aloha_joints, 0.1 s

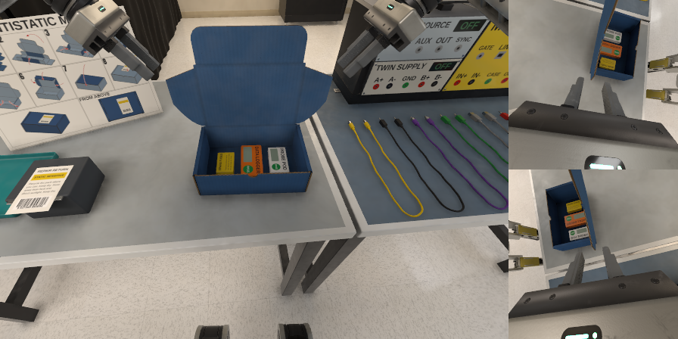R joints 90 35 -70 50 112 -95 -71, 579 -207 228, -2 59 -81, 100 2 -1, 35. L joints 91 38 -75 56 116 -92 -67, 570 208 230, 0 -58 -81, -100 -2 1, 35. Torso joints 388. Base. Head -1 50. Camera 117 -1 437, 65 -1 -76, -2 -100 0
[1.592, 0.669, -1.301, 0.980, 2.017, -1.599, -1.168, 0.32, 1.566, 0.603, -1.222, 0.867, 1.960, -1.662, -1.243, 0.32, 0.388, 0.000, 0.000, 0.000, -0.017, 0.869]

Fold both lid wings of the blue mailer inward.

[1.560, 0.664, -1.301, 1.010, 2.006, -1.559, -1.154, 0.32, 1.531, 0.600, -1.221, 0.904, 1.952, -1.623, -1.227, 0.32, 0.388, 0.000, 0.000, 0.000, -0.018, 0.868]
